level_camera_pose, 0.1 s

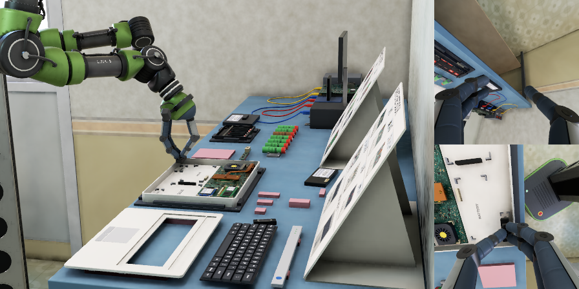R -106 446 1624, 1 100 0, -97 1 25, 0, tips 0 -9 145, 12 8 146, -12 7 147. L -175 366 2122, 46 84 30, -60 4 80, 59, tips 0 39 146, 12 -37 147, -12 -37 147. Base. Camera 503, -1 26 97, 100 3 0
R473611656501600500403501525000t500500500i500500500m500500500 L456591781546584530440504580059t500500500i500500500m500500500 B500500500

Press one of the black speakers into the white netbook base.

R473612656501600500403501525000t500512494i500491496m500490496 L456591781546584530440505580060t500501500
